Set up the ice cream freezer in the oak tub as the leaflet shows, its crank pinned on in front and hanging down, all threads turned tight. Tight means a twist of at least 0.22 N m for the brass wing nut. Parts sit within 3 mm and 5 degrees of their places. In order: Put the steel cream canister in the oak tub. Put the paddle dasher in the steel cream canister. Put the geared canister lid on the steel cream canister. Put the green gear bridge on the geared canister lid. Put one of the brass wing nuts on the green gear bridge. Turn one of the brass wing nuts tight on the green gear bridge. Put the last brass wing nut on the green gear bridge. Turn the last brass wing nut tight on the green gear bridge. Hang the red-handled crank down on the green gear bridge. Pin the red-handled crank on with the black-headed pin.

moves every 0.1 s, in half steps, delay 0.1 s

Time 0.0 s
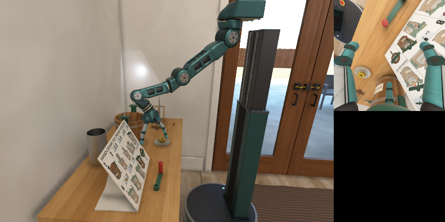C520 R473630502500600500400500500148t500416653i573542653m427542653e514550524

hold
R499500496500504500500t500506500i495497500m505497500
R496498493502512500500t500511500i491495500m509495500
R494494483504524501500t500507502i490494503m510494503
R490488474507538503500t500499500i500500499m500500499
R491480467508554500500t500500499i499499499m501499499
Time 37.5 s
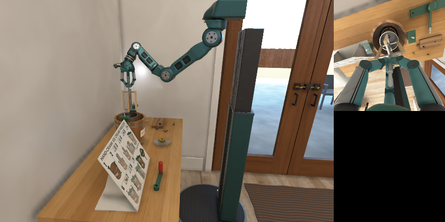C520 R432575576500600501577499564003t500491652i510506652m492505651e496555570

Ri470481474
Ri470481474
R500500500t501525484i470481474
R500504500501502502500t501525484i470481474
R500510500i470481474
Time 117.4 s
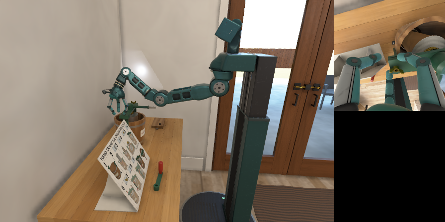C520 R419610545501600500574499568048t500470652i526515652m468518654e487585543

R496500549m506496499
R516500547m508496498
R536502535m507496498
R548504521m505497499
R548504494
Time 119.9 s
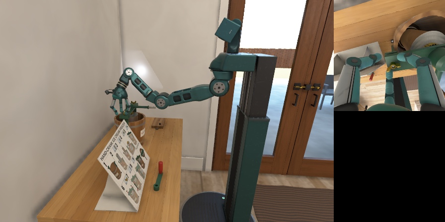C520 R424611546500600500574500567044t500470652i526515652m473516653e489590543

R463500530
R482500545m505497499
R502500549m507496498
R523500541m508496498
R540502530m507496498
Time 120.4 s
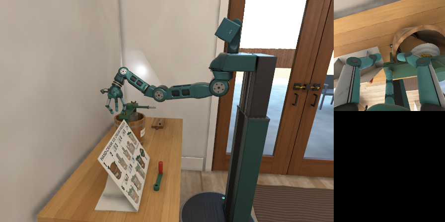C520 R416611550501600500574499567048t500470652i526515652m469518654e487580546

R545504511
R539506492m499501501
R528504483m496502502
R517504480m494503502
R510504484m493504503
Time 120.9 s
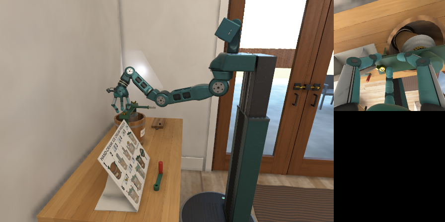C520 R424610553499600500574500567039t500470652i526515652m480511650e490590548

Rm491505503
R503502497m490506503
R499500502m489507503
R497500505m488507503
hold
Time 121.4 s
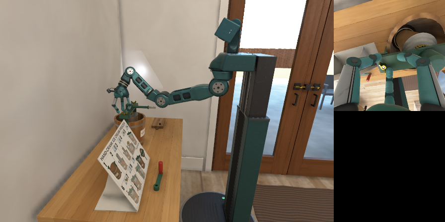C520 R425610552500600500574500567040t500470652i526515652m478513651e490590548

Rm494504501
R500500500
Rm499500500
Rm501499500
R503500497m503498500
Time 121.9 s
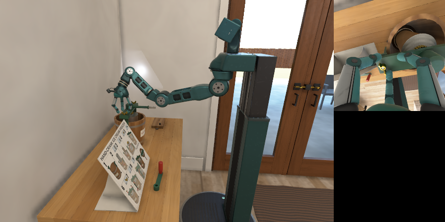C520 R424610553500600500574500568048t500470652i526515652m468519654e490589548

R506500494m504498499
R508500485m504498499
R510500476m503498499
R505500469m502499499
R497500463m501499500
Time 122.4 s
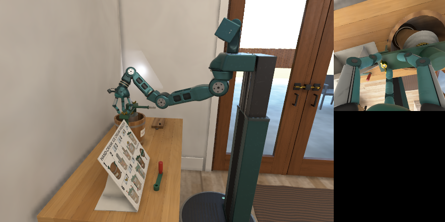C520 R426611551500600501574500567043t500470652i526515652m474515652e490592547

R488498462
R482498462
R480498462498500501500m499500500
hold
R487500464
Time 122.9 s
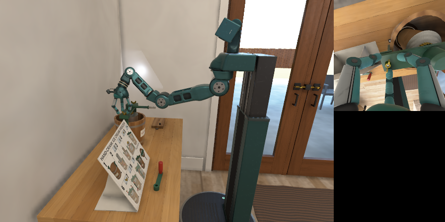C520 R425610549501600501573499568045t500470652i526515652m472516653e489591545

R487500464m503498499
hold
Rm504498499
Rt500499500i501501500
R493500471t500498500i502501500m503498498
R501500477
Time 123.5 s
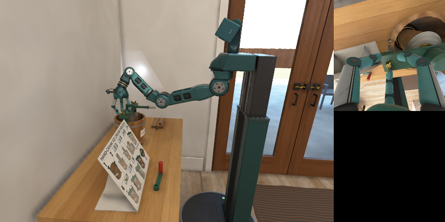C520 R425610549501600502572498569046t500470652i526515652m471517653e489591544

R503498491
R503492510
R500480515
R501464510m501500500
R502458501497504503500t500502500i497498499m502499500
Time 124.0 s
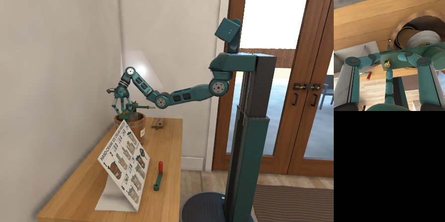C520 R426609549500600501573500569046t500468652i528516652m474515651e490591546

R502458491494502508500t500506499i492495498m506497499
R505464467489500514500t500501500i499500500m498501501
R514470442484500522500t500498500i502501501m497502501
R531482415481496527500
R548494398481490527500
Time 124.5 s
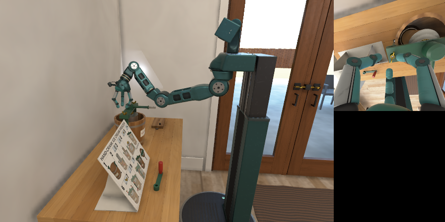C520 R427599544490599493573512567042t500470652i525514652m474515652e490591546

R560510388485484519500
R564526387488480514500
R561540390492478509500
R560550394495478506500
R557558399501476502500
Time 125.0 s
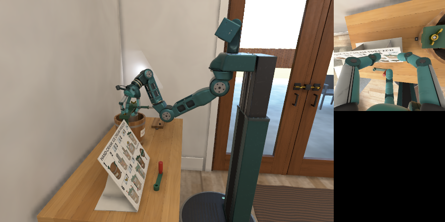C520 R441602516475595479560532573045t500468652i527515652m473516652e498611536

R556564402504474499500
R554570402505470496500
R553574407507470496500
R554576408509470495500
R554576410512468492500
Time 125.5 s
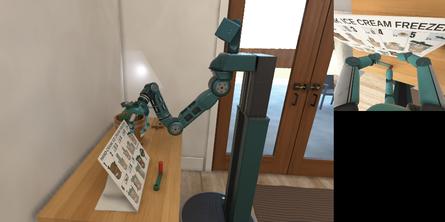C520 R455619491480595477541529587045t500468652i527515652m473516652e509625521

R555576412514466492500
R558578416516466491500
R560580417519466492500
R563578418520464492500
R560568428519466492500
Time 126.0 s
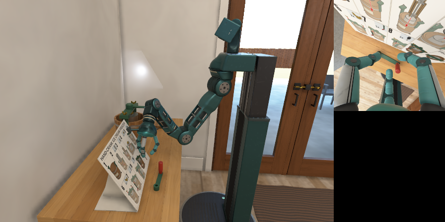C520 R471640469492599487515514598045t500468652i527515652m473516652e521633508

R553558440516470491500
R539542457513478494500
R525528472507486496500
R512514486504492499500
R506506494
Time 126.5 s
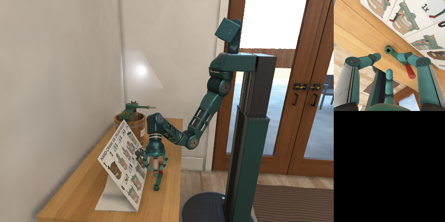C520 R483653455500600500492500600045t500468652i527515652m473516652e527634500

R502500499
hold
hold
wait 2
R501508502
R501518504500498500500
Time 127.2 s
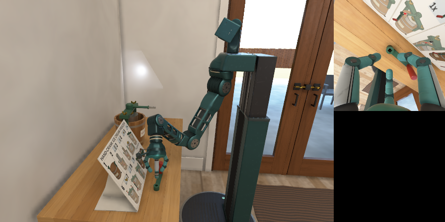C520 R483654454500600500491500600045t500468652i527515652m473516652e528634499

R502536506
R499550504498498501500
R501562504
R501562502
R501554502500498500500
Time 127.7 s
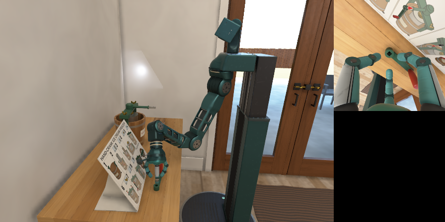C520 R483664455500600500489500599046t500468652i527515652m473516652e532637502

R500544500
R500530500500500500500
R500520500
R500510500
hold
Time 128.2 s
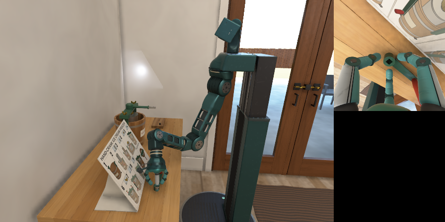C520 R484674455500600500489500599046t500468652i527515652m473516652e535639504

hold
Rt500502500i498499500m502499500
Rt500508500i493496500m507496500
Rt500511500i490494500m510494500
Rt500511500i489494500m510494500
Rt500502500i496498499m503498499
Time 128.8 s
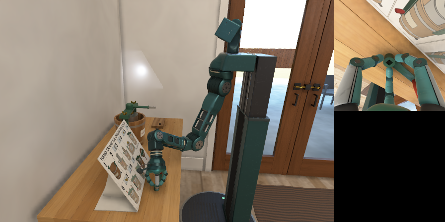C520 R484675455500600500489500599029t500477652i519511653m480511652e535639504

Rt500510495i486492492m512493493
Rt500519489i475486483m524486484
Rt500525486i469482478m530483479
Rt500522488i473484481m526485482
Rt500516492i479488487m520488488
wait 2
R500488500m520488488
R501474502498500501500
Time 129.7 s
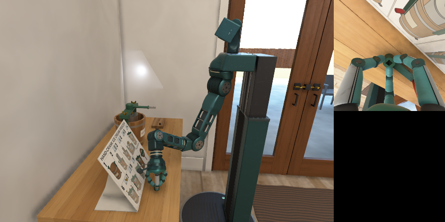C520 R484675455500600500489500599024t500479651i517510652m483510651e535639505

R498462520493504504500
R496456543488508508500
R496452576477514513500
R496446604470520518500t500517492i478487486m522487486
R498446618467522523500t500520490i475485483m525485483
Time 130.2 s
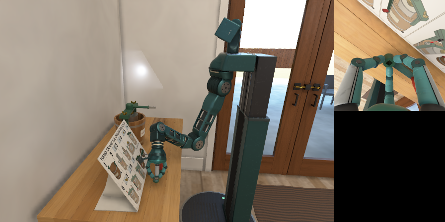C520 R483665463494599490494510599024t500479651i517510652m482510652e538642510

R498444618470524524500t500522489i472483480m528484481
R501448613472524523500t500523487i471483478m529483479
R501448608473524523500t500523488i471483479
R502452604476526524500i471483479
R504452601478526523500
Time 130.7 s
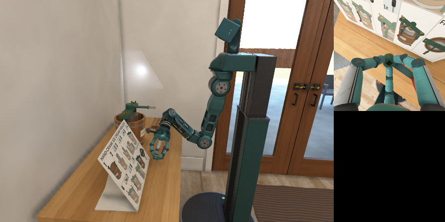C520 R482651492470589466509538592023t500480651i517510652m483510652e553647524

R505454599478526523500
R505454599478528525500
R505454599478530525500
R508454602479532527500
R512452607478536530500
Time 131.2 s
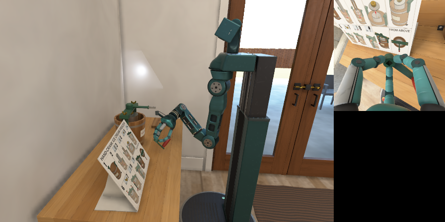C520 R483640515445573459518558580023t500480651i517510652m483510652e564648526

R515452610477538534500
R514448615474542539500
R515446619471546542500
R511444620468552547500
R508446615469554549500
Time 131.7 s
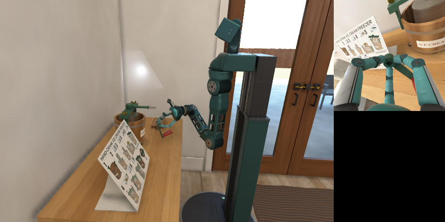C520 R486625546412539471519582554023t500480651i517510652m483510651e568648522

R500454598470550545500
R497464578474544537500
R495476552480532525500
R495486533488522514500
R498492515
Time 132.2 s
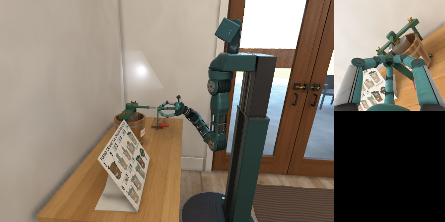C520 R486613568400504502504596529023t500480651i517510652m483510651e571647515

R499498504
R500500500500502500500
hold
hold
R500498500
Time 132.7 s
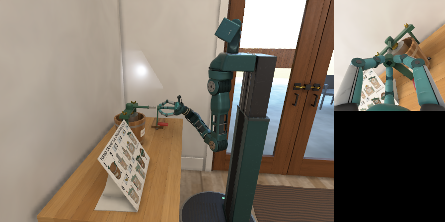C520 R485612571400500509502597525023t500480651i517510652m483510651e572647514

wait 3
R498498501497500497500
R496498501
R492498502497500497500
R490498501497500497500
R488498502
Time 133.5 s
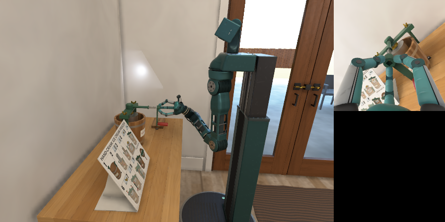C520 R485612572400502509504597523023t500480651i517510652m483510651e572647515

R488498502
R488500502
R490500501
R490498501
R487498500
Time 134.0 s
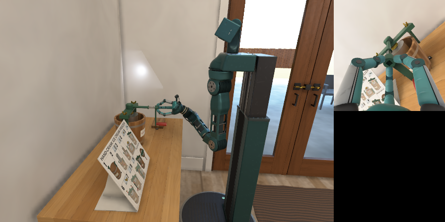C520 R482612572400503509505597523023t500480651i517510652m483510651e571648516

R487498500
R488498502
R488498502
R488498502
R490498501
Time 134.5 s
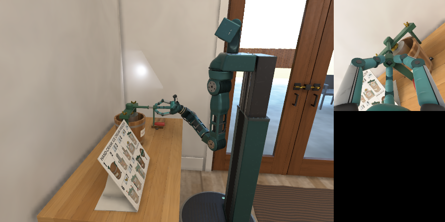C520 R478612572400503509505597522023t500480651i517510652m483510651e571648518

R490498501
R487498500
R487498500
R488498502
R490498501
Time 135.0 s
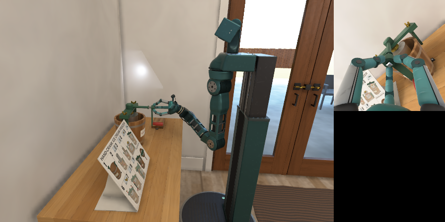C520 R475612572400503509505597522023t500480651i517510652m483510651e570648520

R490498501
R488498502t500522488i471482478
R488498502
R487498500
R489498499
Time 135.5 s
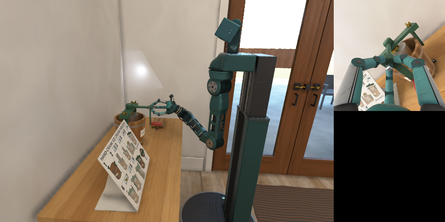C520 R472612573400503509505597523023t500480651i517510652m483510651e569648522

R490498501
hold
R500498500
hold
R500498500
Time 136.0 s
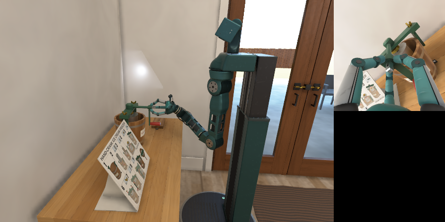C520 R471612573400503509505597522023t500480651i517510651m483510651e568648523

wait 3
R502498501
R504498501t500517492i477486485m522486486
Rt500506497i492495496m508495496
Rt500499500i501500500m499500500
Rt500499500
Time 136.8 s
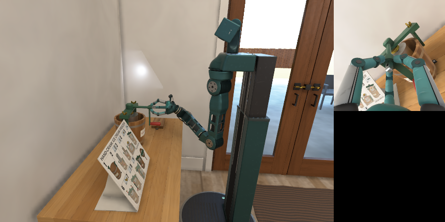C520 R471612573400503509505597523024t500479651i518510652m482510651e568648522

Rt500498500i501500500m499500500
hold
R502500499t500498500i501501499m500500499
R512502498t500493501i507504500m494503500
R526502496i509505500m493504500
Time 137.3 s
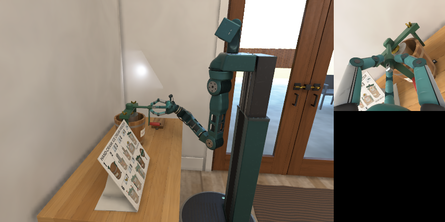C520 R471611573400503509505597523030t500477651i520512652m479512652e568648522

R548500494t500495501i506503501
R562500498499500498500t500502501i498499501m502499501
R556502512498498494500t500504500
R539504532497498490500t500505500i495497500
R522514566495500476500t500505500i495497500m505497500
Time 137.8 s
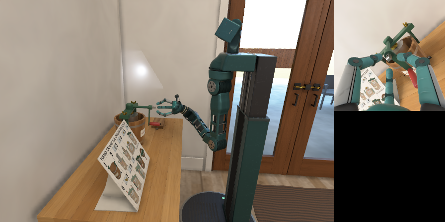C520 R483612573400505509507597522039t500473652i525514653m476514653e571648517

R513530597490502461500t500503499i495497498m505497498
R503548614486506446500t500510496i486492493m514492493
R496562616483510438500t500502500i497498499m503498499
R488570612481514437500t500505499i493496498m506496498
R484572612481516437500t500496502i506504503m494503503
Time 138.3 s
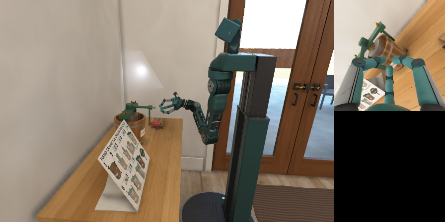C520 R486622596409540509541590513016t500482650i513508649m486508649e563647538

R481574610480518435500m495503503
R479574611478520434500
R479574611477522432500
R481570608479524429500
R483562595482524432500
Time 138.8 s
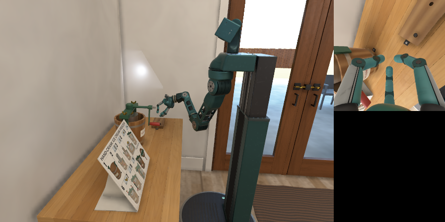C520 R483640622442581508580559491027t500478652i519511652m481511653e550635565

R486554579486524440500i500500501
R490544557489518451500
R493532540495514464500
R497520524499508477500
R497512511500504485500
